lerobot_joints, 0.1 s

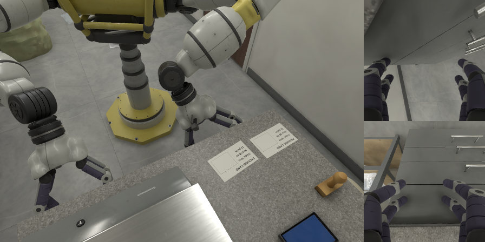R joints 101 9 -99 71 -104 50 128, 981 117 746, 55 36 -75, -55 84 0, 113, tips 29 -69 235, 29 70 234, -29 69 234, -29 -70 234. L joints -49 138 40 119 -103 85 -15, 682 531 690, 25 56 -79, 17 -83 -54, 202, tips 29 117 235, 29 -118 235, -29 -117 235, -29 117 234. Torso joints 347. Camera 1162 428 1439, -61 -6 -79, -8 100 -1
{"right_j1.pos": 101.4, "right_j2.pos": 8.9, "right_j3.pos": -99.2, "right_j4.pos": 71.3, "right_j5.pos": -103.5, "right_j6.pos": 50.0, "right_j7.pos": 127.9, "right_grip.pos": 56, "right_thumb_x.pos": 29.5, "right_thumb_y.pos": -69.5, "right_thumb_z.pos": 234.6, "right_index_x.pos": 29.5, "right_index_y.pos": 69.6, "right_index_z.pos": 234.2, "right_middle_x.pos": -29.5, "right_middle_y.pos": 69.4, "right_middle_z.pos": 234.4, "right_ring_x.pos": -29.5, "right_ring_y.pos": -70.0, "right_ring_z.pos": 234.5, "left_j1.pos": -48.6, "left_j2.pos": 138.1, "left_j3.pos": 40.3, "left_j4.pos": 118.6, "left_j5.pos": -103.2, "left_j6.pos": 84.8, "left_j7.pos": -15.4, "left_grip.pos": 100, "left_thumb_x.pos": 29.5, "left_thumb_y.pos": 116.8, "left_thumb_z.pos": 234.6, "left_index_x.pos": 29.5, "left_index_y.pos": -117.7, "left_index_z.pos": 234.5, "left_middle_x.pos": -29.5, "left_middle_y.pos": -116.8, "left_middle_z.pos": 234.5, "left_ring_x.pos": -29.5, "left_ring_y.pos": 116.9, "left_ring_z.pos": 234.5, "t1.pos": 346.8}

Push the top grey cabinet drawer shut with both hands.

{"right_j1.pos": 101.3, "right_j2.pos": 8.9, "right_j3.pos": -99.3, "right_j4.pos": 71.2, "right_j5.pos": -103.8, "right_j6.pos": 49.8, "right_j7.pos": 128.1, "right_grip.pos": 56, "right_thumb_x.pos": 29.5, "right_thumb_y.pos": -69.7, "right_thumb_z.pos": 234.6, "right_index_x.pos": 29.5, "right_index_y.pos": 70.0, "right_index_z.pos": 234.2, "right_middle_x.pos": -29.5, "right_middle_y.pos": 70.0, "right_middle_z.pos": 234.2, "right_ring_x.pos": -29.5, "right_ring_y.pos": -70.1, "right_ring_z.pos": 234.5, "left_j1.pos": -48.5, "left_j2.pos": 138.0, "left_j3.pos": 40.2, "left_j4.pos": 118.6, "left_j5.pos": -103.4, "left_j6.pos": 84.7, "left_j7.pos": -15.6, "left_grip.pos": 100, "left_thumb_x.pos": 29.5, "left_thumb_y.pos": 116.9, "left_thumb_z.pos": 234.5, "left_index_x.pos": 29.5, "left_index_y.pos": -117.1, "left_index_z.pos": 235.0, "left_middle_x.pos": -29.5, "left_middle_y.pos": -116.9, "left_middle_z.pos": 234.5, "left_ring_x.pos": -29.5, "left_ring_y.pos": 116.9, "left_ring_z.pos": 234.5, "t1.pos": 346.9}
